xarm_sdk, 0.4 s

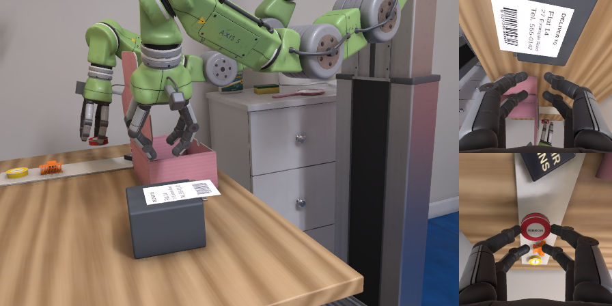R 666 -263 82, 26 -3 -96, 11 99 0, 45, tips 18 -30 147, 18 31 147, -18 18 144, -18 -18 144. L 637 175 140, -4 -34 -94, 99 -13 0, 26, tips 18 21 146, 18 -21 146, -18 -21 146, -18 21 146. Base. Camera 876 833 310, -47 -84 -27, -86 50 -5
right.set_servo_cartesian([665.8, -263.4, 81.5, 179.9, 15.4, 173.9])
right.set_gripper_position(301)
right.move_thumb(18.4, -29.8, 146.8)
right.move_index(18.4, 30.9, 146.5)
right.move_middle(-18.4, 18.1, 144.2)
right.move_ring(-18.4, -18.0, 144.1)
left.set_servo_cartesian([637.0, 174.6, 139.7, 179.9, 20.1, 82.3])
left.set_gripper_position(172)
left.move_thumb(18.4, 20.8, 146.5)
left.move_index(18.4, -20.7, 146.3)
left.move_middle(-18.4, -20.7, 146.3)
left.move_ring(-18.4, 20.7, 146.3)
base.move(0.0, 0.0, 0.0)

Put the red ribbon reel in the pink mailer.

right.set_servo_cartesian([590.5, -284.9, 126.5, 178.2, 19.4, 174.1])
right.set_gripper_position(199)
right.move_thumb(18.4, -20.7, 144.8)
right.move_index(18.4, 16.7, 143.7)
right.move_middle(-18.4, 18.4, 144.2)
right.move_ring(-18.4, -18.3, 144.1)
left.set_servo_cartesian([636.8, 174.1, 139.8, 179.9, 20.0, 82.3])
left.set_gripper_position(174)
left.move_index(18.4, -20.9, 146.1)
left.move_middle(-18.4, -20.9, 146.1)
left.move_ring(-18.4, 20.9, 146.1)
base.move(0.0, 0.1, 0.0)
